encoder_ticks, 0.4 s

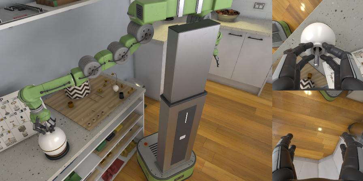R joints 66 -14 46 78 56 -142 -56, 232 -541 901, 0 0 -100, 71 71 0, 126, tips 18 -74 147, 18 74 147, -18 74 147, -18 -74 147. L joints 97 58 9 20 146 109 -54, 10 804 951, 2 -2 -100, 20 98 -2, 21, tips 19 18 145, 18 -19 146, -18 -15 145, -18 15 145. Torso joints 783. Base. Camera -824 635 1734, 73 -32 -61, -42 -91 -3
2802,1891,2567,2935,2681,431,1414,126,18,-74,147,18,74,147,-18,74,147,-18,-74,147,3152,2710,2156,2280,3711,3286,1438,21,19,18,145,18,-19,146,-18,-15,145,-18,15,145,783,0,0,2048

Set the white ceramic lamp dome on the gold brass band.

2802,1890,2567,2936,2681,431,1414,126,18,-74,147,18,74,147,-18,74,147,-18,-74,147,3153,2703,2164,2283,3709,3290,1435,32,19,25,146,18,-26,146,-18,-23,146,-18,23,146,783,0,0,2048
